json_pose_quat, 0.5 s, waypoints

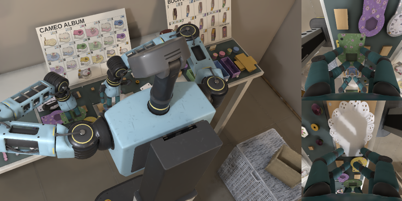R 362 33 80, -1 17 -98, -100 0 1, 37, tips 19 -26 131, 19 28 132, -19 11 127, -19 -11 127. L 359 189 96, 0 -21 -98, 100 -1 0, 37, tips 19 26 131, 19 -27 132, -19 -11 127, -19 12 127. Base. Camera -371 351 1204, 48 -36 -80, -46 -88 12
{"right": {"position": [0.362, 0.033, 0.080], "rotation": [0.059, -0.704, 0.705, 0.065], "gripper": 0.037, "thumb": [0.019, -0.026, 0.131], "index": [0.019, 0.028, 0.132], "middle": [-0.019, 0.011, 0.127], "ring": [-0.019, -0.011, 0.127]}, "left": {"position": [0.359, 0.189, 0.096], "rotation": [0.073, 0.706, 0.700, -0.075], "gripper": 0.037, "thumb": [0.019, 0.026, 0.131], "index": [0.019, -0.027, 0.132], "middle": [-0.019, -0.011, 0.127], "ring": [-0.019, 0.012, 0.127]}, "base": [0.000, 0.000, 0.000]}

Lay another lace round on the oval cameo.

{"right": {"position": [0.362, 0.037, 0.073], "rotation": [0.062, -0.703, 0.705, 0.065], "gripper": 0.022, "thumb": [0.019, -0.016, 0.129], "index": [0.019, 0.010, 0.127], "middle": [-0.019, 0.010, 0.127]}, "left": {"position": [0.359, 0.188, 0.097], "rotation": [0.075, 0.701, 0.705, -0.074], "gripper": 0.022, "thumb": [0.019, 0.015, 0.128], "index": [0.019, -0.010, 0.127], "ring": [-0.019, 0.011, 0.127]}, "base": [0.001, 0.000, 0.000]}
